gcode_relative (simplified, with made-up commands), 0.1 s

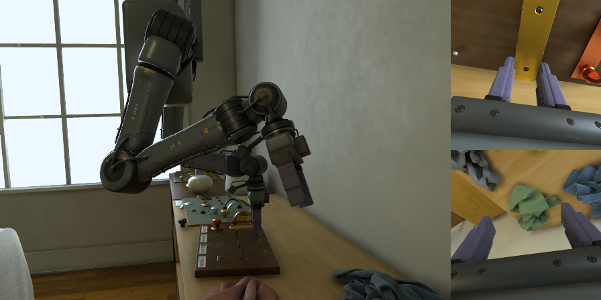R 284 -480 288, 21 -39 -90, 42 86 -27, 94. L 294 73 69, 0 0 -100, 5 100 0, 33. Base. Camera 87 -1114 448, 9 99 -9, 100 -9 -3

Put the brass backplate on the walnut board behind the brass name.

T2 G91 G1 X0.7 Y0.3 Z-2.3 A0.0 B0.0 C0.0 S0.0
